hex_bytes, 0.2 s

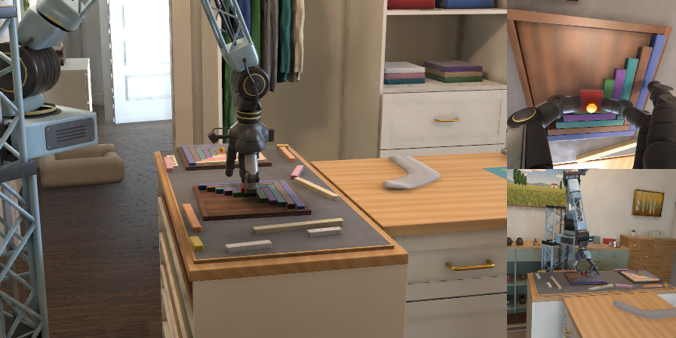R -16 520 1765, -3 99 11, -18 -12 98, 32, tips 0 -29 157, 30 104 172, 0 26 160, -30 103 172. Base. Camera 575, 0 26 97, 100 0 0

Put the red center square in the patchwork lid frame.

8017FC896800800800E38800800800800800800800800800800800800800800800
